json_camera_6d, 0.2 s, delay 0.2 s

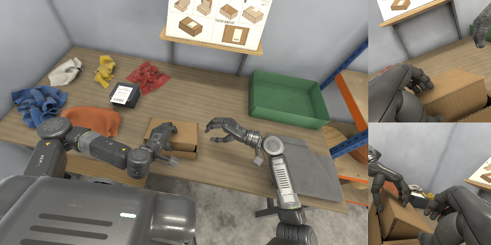R 106 47 677, -73 23 64, -50 -82 -28, 28, tips 15 23 124, 21 66 125, 4 66 126, -12 66 121, -27 68 109. L -46 68 702, 33 23 92, -13 97 -20, 52, tips 15 -12 124, 21 -76 125, 4 -83 125, -12 -84 122, -28 -78 109. Base. Camera 734, 6 -55 -83
{"right": {"position": [0.106, 0.047, 0.677], "rotation": [-0.459, 0.531, -0.712, -0.503, -0.816, -0.284], "gripper": 0.028, "thumb": [0.015, 0.023, 0.124], "index": [0.021, 0.066, 0.125], "middle": [0.004, 0.066, 0.126], "ring": [-0.012, 0.066, 0.121], "little": [-0.027, 0.068, 0.109]}, "left": {"position": [-0.046, 0.068, 0.702], "rotation": [0.937, 0.052, -0.346, -0.128, 0.971, -0.201], "gripper": 0.052, "thumb": [0.015, -0.012, 0.124], "index": [0.021, -0.076, 0.125], "middle": [0.004, -0.083, 0.125], "ring": [-0.012, -0.084, 0.122], "little": [-0.028, -0.078, 0.109]}, "base": [0.000, 0.000, 0.000]}

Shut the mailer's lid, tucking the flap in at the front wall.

{"right": {"position": [0.139, 0.038, 0.641], "rotation": [-0.622, 0.455, -0.637, -0.546, -0.835, -0.065], "gripper": 0.023, "thumb": [0.015, 0.027, 0.124], "index": [0.021, 0.066, 0.125], "middle": [0.004, 0.065, 0.126], "ring": [-0.012, 0.066, 0.122], "little": [-0.028, 0.068, 0.109]}, "left": {"position": [-0.050, 0.088, 0.696], "rotation": [0.959, 0.046, -0.280, -0.131, 0.947, -0.293], "gripper": 0.050, "thumb": [0.015, -0.014, 0.124], "index": [0.021, -0.079, 0.125], "middle": [0.004, -0.080, 0.125], "ring": [-0.012, -0.082, 0.122], "little": [-0.028, -0.080, 0.109]}, "base": [0.000, 0.000, 0.000]}
